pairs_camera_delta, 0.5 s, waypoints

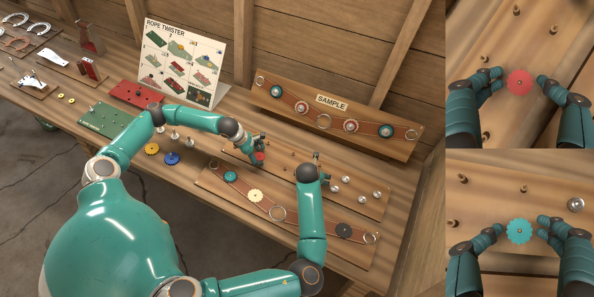R 334 107 1243, 33 13 94, 92 20 -35, 52, tips 0 -35 146, 12 34 146, -12 34 147. L 146 25 1315, 54 42 73, 0 87 -50, 52, tips 0 35 145, 12 -34 147, -12 -34 146. Base. Camera 1949, -3 -61 -80

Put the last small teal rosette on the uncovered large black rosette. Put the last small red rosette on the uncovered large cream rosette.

R: position x=+0 y=+4 z=+5 grip=-18 thumb thumb_x=+0 thumb_y=+11 thumb_z=-2 index index_x=+0 index_y=-9 index_z=-1 middle middle_x=+0 middle_y=-9 middle_z=-1 | L: position x=+0 y=+5 z=+5 rotation rx=-0.2 ry=-0.2 rz=-0.1 grip=-32 thumb thumb_x=+0 thumb_y=-13 thumb_z=-2 index index_x=+0 index_y=+12 index_z=-2 middle middle_x=+0 middle_y=+11 middle_z=-1 | base forward=+0 left=+0 turn_left=+0.0
